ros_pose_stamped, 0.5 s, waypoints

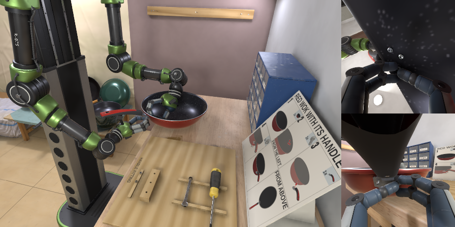R 327 16 940, 69 66 29, 67 -74 8, 0, tips 0 -7 130, 12 8 131, -12 2 128. L 335 17 952, -53 -78 -35, 59 -4 -80, 0, tips 0 7 129, 12 -9 131, -12 -4 129. Base. Camera 699 -741 1439, -29 82 -49, 94 34 2
right_pose: {position: {x: 0.3273, y: 0.0162, z: 0.9402}, orientation: {x: -0.542, y: -0.244, z: -0.759, w: 0.265}}
right_gripper: {position: 0.0000}
right_thumb: {thumb_x: 0.0000, thumb_y: -0.0073, thumb_z: 0.1297}
right_index: {index_x: 0.0115, index_y: 0.0084, index_z: 0.1312}
right_middle: {middle_x: -0.0115, middle_y: 0.0020, middle_z: 0.1280}
left_pose: {position: {x: 0.3346, y: 0.0171, z: 0.9525}, orientation: {x: -0.442, y: -0.692, z: 0.570, w: 0.016}}
left_gripper: {position: 0.0000}
left_thumb: {thumb_x: 0.0000, thumb_y: 0.0074, thumb_z: 0.1288}
left_index: {index_x: 0.0115, index_y: -0.0094, index_z: 0.1312}
left_middle: {middle_x: -0.0115, middle_y: -0.0043, middle_z: 0.1288}
base: {forward: 0.0000, left: 0.0000, turn_left: 0.000}

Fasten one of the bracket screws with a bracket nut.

right_pose: {position: {x: 0.3278, y: 0.0166, z: 0.9404}, orientation: {x: -0.544, y: -0.245, z: -0.758, w: 0.265}}
right_thumb: {thumb_x: 0.0000, thumb_y: -0.0010, thumb_z: 0.1252}
right_index: {index_x: 0.0115, index_y: -0.0014, index_z: 0.1254}
right_middle: {middle_x: -0.0115, middle_y: 0.0010, middle_z: 0.1272}
left_pose: {position: {x: 0.3304, y: 0.0190, z: 0.9543}, orientation: {x: -0.712, y: -0.420, z: 0.528, w: -0.195}}
left_thumb: {thumb_x: 0.0000, thumb_y: 0.0003, thumb_z: 0.1247}
left_index: {index_x: 0.0115, index_y: -0.0014, index_z: 0.1271}
left_middle: {middle_x: -0.0115, middle_y: -0.0024, middle_z: 0.1278}
